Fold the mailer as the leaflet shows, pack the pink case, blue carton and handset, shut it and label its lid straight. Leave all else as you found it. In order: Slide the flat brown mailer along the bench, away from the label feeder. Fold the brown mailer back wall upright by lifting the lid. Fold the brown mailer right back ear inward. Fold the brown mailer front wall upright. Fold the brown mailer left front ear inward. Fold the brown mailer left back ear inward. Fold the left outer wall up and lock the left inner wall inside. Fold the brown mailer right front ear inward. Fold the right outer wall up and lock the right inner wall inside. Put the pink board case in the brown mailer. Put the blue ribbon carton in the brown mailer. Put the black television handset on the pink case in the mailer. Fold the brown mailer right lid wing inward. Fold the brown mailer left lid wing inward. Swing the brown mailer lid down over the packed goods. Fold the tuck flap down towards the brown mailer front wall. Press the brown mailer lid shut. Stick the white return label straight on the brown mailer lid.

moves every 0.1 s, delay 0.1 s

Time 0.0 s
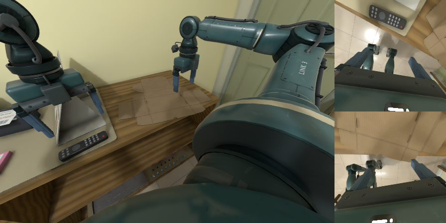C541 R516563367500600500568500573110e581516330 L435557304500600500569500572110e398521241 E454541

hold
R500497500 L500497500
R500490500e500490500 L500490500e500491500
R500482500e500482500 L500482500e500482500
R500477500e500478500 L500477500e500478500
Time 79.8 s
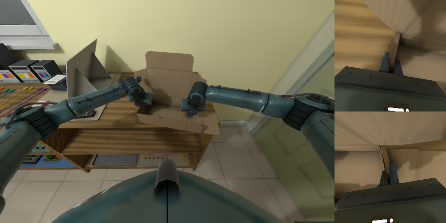C545 R527614359500594535600500500002e592555303 L467609373511587549598500479009e403563300 E500545

R499506498 L501517501
L500520500499499501507
R499506498497499501500 L500521499
L500522499
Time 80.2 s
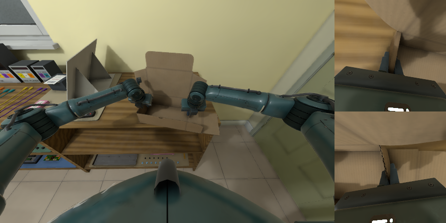C545 R527614359500594534600500500003e591555303 L467611374511586550598500479010e403564300 E500545

L500522499
hold
hold
hold
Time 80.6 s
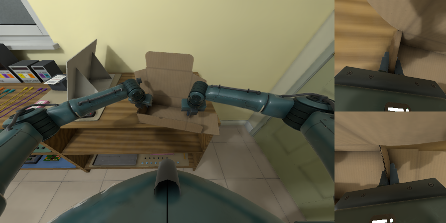C545 R527615359500594534600500500003e591555303 L466612374510587549598500480010e403564300 E500545

hold
hold
R499506498498499500490 L501520500500499500490
R499506498498500500500
R497505499498504501500
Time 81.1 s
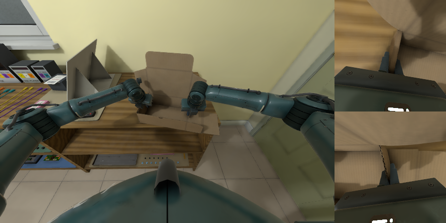C545 R527614359500594534600500500003e591555303 L466612374510587549598500480009e403564300 E500545

R495504499498509501500
R492502500498514501500
R492500500498515501525
R493499501498513501500
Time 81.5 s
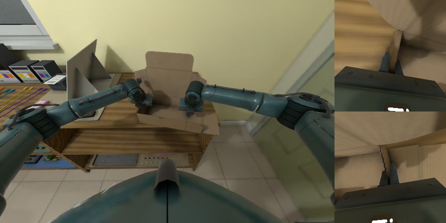C545 R525614359506594533598500482007e587556305 L466612373510587549598500480009e403564300 E500545

R495499502499510500500
R497501502499505500500
R499499501e500495501
R499489498
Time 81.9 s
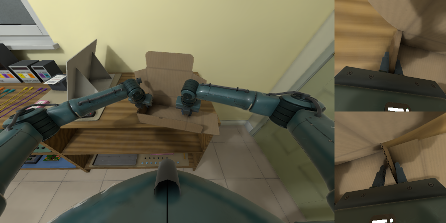C545 R524614359508595531596500473027e584556306 L466612374510587549598500480009e403564300 E500545

R498476494
R496460489
R494452484500501502473
R489459478501504508500e511483497
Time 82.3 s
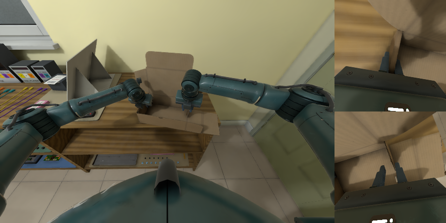C545 R522599355508594532596501473027e586551306 L466612374510587549598500480009e403564300 E500545

R484474474502508515500
R480487472504511522500
R477495470505512526500
R475499469505513527500
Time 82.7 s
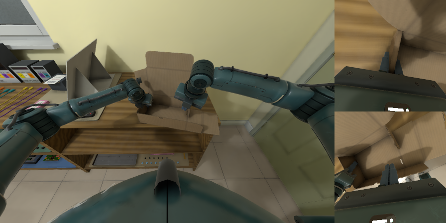C545 R515588342488592537588527462000e592548303 L466611374510587549598500480009e403564300 E500545

R473502472505513527500
R466511480505512526500
R459521489505511524500
R458529497504510520500e481539497
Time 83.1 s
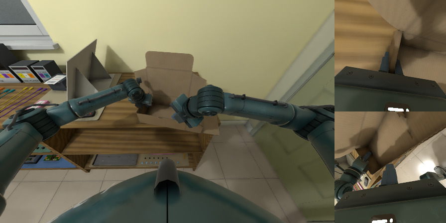C545 R499592330459576551558565451000e595564298 L466611374510587549598500480009e403564300 E500545

R465531505503508516500
R481521511502504509500
R496510515
R503503517
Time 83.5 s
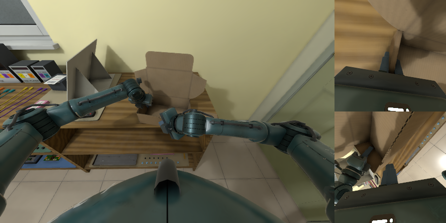C545 R489600332452567557543574449000e590574296 L466612373510587549598500480009e403564300 E500545

R504501515
R503500512
hold
hold
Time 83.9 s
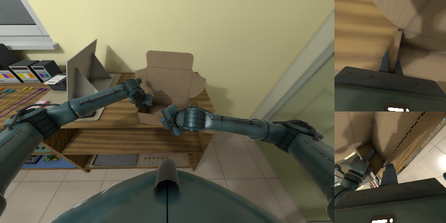C545 R490600336452567556544574449000e591573296 L466612374510587549598500481009e403564300 E500545

hold
hold
L500523500500500500507
L500525500
R500502504
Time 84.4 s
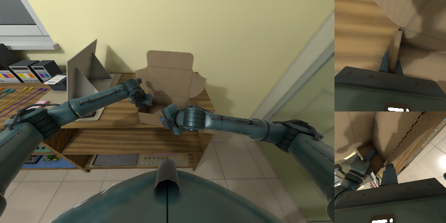C545 R490600336452567556543574449000e591573296 L466612374510587548598500481010e403565300 E500545

hold
hold
hold
hold
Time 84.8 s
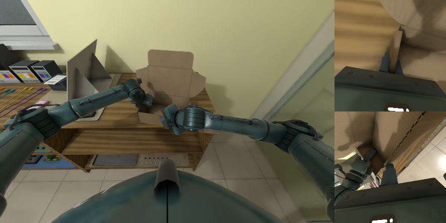C545 R490600336452567557543574449000e591573296 L466612374510587548598500481010e403565300 E500545

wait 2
L500523500501500500500
L500525500
L500527500
L500529500
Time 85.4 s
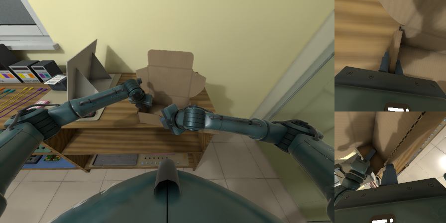C545 R490600337452567557543574449000e591573296 L466612374510587548598500480010e403565300 E500545

L500530500
hold
hold
hold
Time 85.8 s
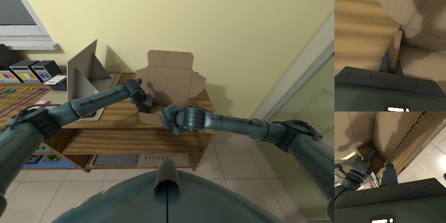C545 R490600337452567557544574449000e591573297 L466612374510587548598500480010e404565300 E500545

hold
hold
hold
hold
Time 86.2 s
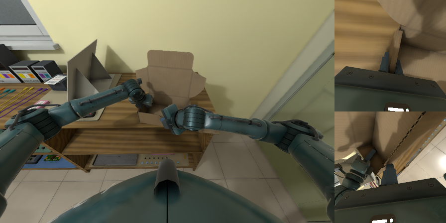C545 R490600337452567557544574449000e591573297 L466612374510587548598500480010e404565300 E500545

hold
hold
hold
L500525500501500500490
L500520500
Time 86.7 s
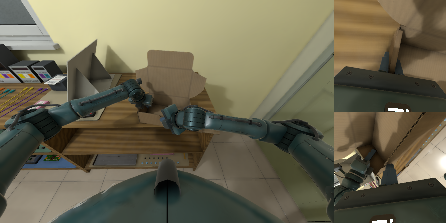C545 R490600337452567557544574449000e591573297 L466612374510587548598500480010e404565300 E500545

L500513501
L501506501502500500513
L501500501
L501496500
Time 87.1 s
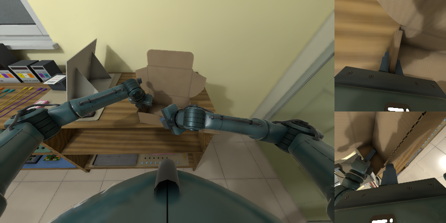C545 R490600336452567556544574449000e591573296 L466612373509587548598500481011e403565300 E500545

L501497500
hold
hold
hold
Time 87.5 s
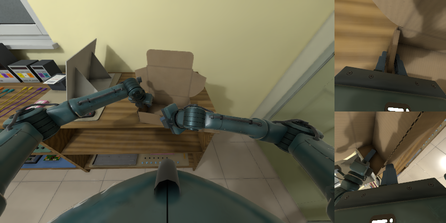C545 R490600336452567557543574449000e591573296 L467611373510587549598500480022e403564299 E500545

hold
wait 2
R507502494498494497500 L500501500500500500478
R516503487495488494500
R523502482493483492500 L500500500
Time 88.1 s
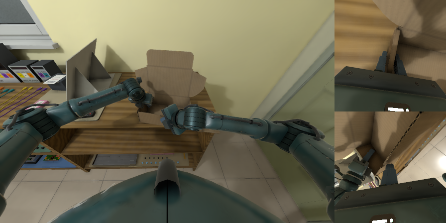C545 R492601335451569554547573450000e592572295 L467611373510586549598500480017e403564299 E500545

R527503478492480492500e529473490
R532503479494479495500e535475481
R537503482497479499500e538480471
R540504486501480505500
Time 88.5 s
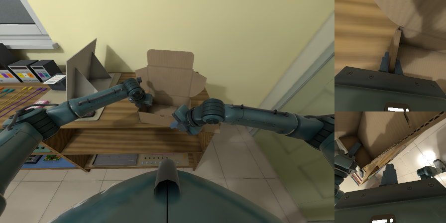C545 R504602327447578532567562460000e606562290 L467611373510586549598500480009e403564299 E500545

R542504491503481509500
R538504494504484510500
R531503496504487509500
R519502497502492505500
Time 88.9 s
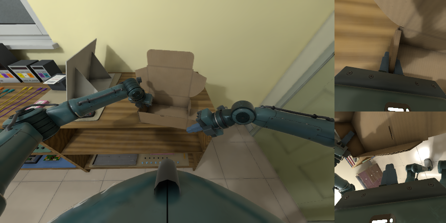C545 R521603322431571518568571481000e621556271 L467611373510586549598500480009e403564299 E500545

hold
R500500499500499500500
hold
hold
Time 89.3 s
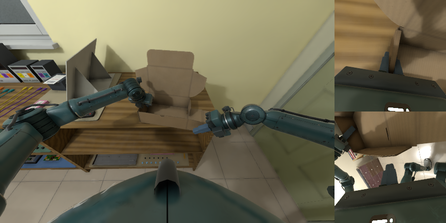C545 R526603321427567514566574487000e624556267 L467611373510586549598500480009e403564299 E500545

L499500496500498500500e498497500
R500501500500499500500 L498500491500495500500
R507502504500496500500 L496500485500492500500
R515503508500491500500 L496501481500490500500
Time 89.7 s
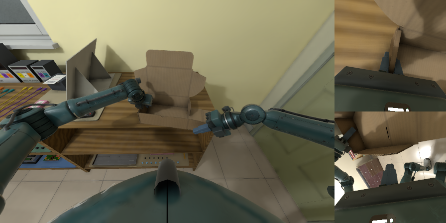C545 R526604321427567513566574488000e624556267 L466611370507586550599500486009e402564299 E500545

R523503513500486500500 L496500480500489500500
R529503516500483500500 L496500481500490500500
R523502522500488500500 L497503487500493500500
R512501529 L499506495
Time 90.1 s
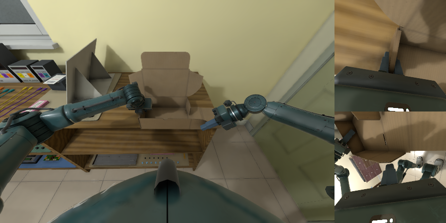C545 R537605328426567498567574501000e622557269 L464611362500586550600500501009e400565297 E500545

R499500532500501499500 L500507499
R489500532500504500500e486502522 L500509499
R481501528501506500500
R474503522501506499500 L501510499
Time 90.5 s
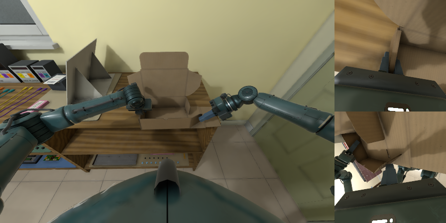C545 R534605343425567500567575500000e615559280 L464611362499586550600500503009e400566297 E500545

R470506514500504500500
R467510507500503500500
R467512498
R469511489
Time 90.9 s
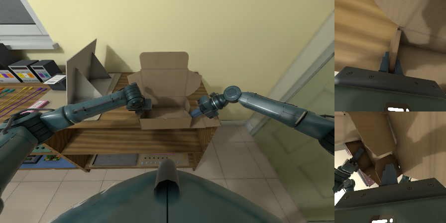C545 R520608346426567504567574497000e609562287 L464611362498586550600500503009e400566297 E500545

R476509483
R483506481
R490503486
R496501493
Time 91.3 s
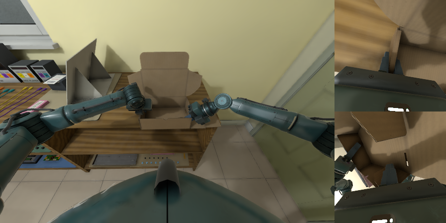C545 R512611339426567504567574497000e608564287 L464611362499586550600500502009e400566297 E500545

R504499503
R512497511
R519494518e502494500
R524493519
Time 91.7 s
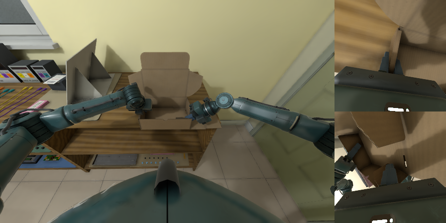C545 R515610341426567504567574497000e608564286 L464611362500586550600500501009e400566297 E500545

R529493513
R532494506500499500500
R530494502
R524495500
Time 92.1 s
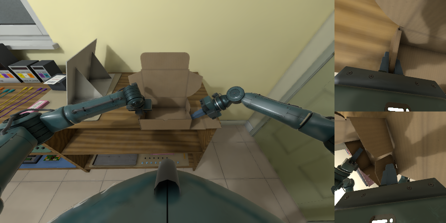C545 R528607346426567503567574497000e611562284 L464611362500586550600500501009e400566297 E500545

R514497500
R505499501
hold
hold
